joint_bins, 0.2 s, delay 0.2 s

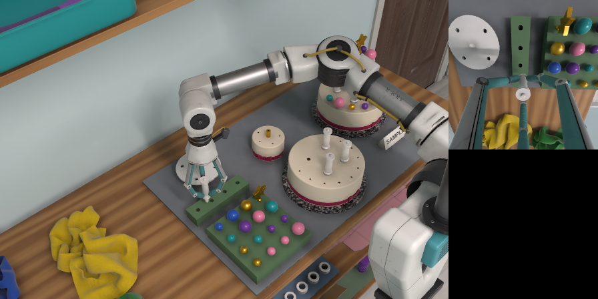R joints 109 1 -108 67 -70 80 91, 555 146 111, 0 0 -100, -88 48 0, 14, tips 0 -14 199, 12 7 199, -11 7 199. Torso joints 313. Camera -177 645 1158, 56 -43 -71, -65 -76 -4

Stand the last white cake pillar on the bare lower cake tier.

134 152 128 155 126 129 131 0 128 128 128 128 128 128 128 128 128 128
